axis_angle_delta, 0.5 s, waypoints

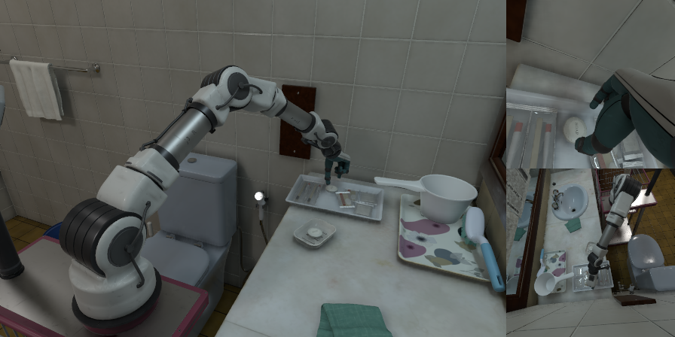R 1015 -418 854, 0 0 -100, 91 -42 0, 34, tips 15 13 124, 15 80 125, 6 43 74, -10 40 66. Camera -88 -554 1439, 82 34 -45, 38 -92 0

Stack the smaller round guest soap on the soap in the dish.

position: -0.1 0.1 -3.6; gripper: 2.9; thumb: 0.0 0.6 0.0; index: 0.0 -0.6 0.0; middle: 0.0 0.0 0.0; ring: 0.0 0.0 0.0
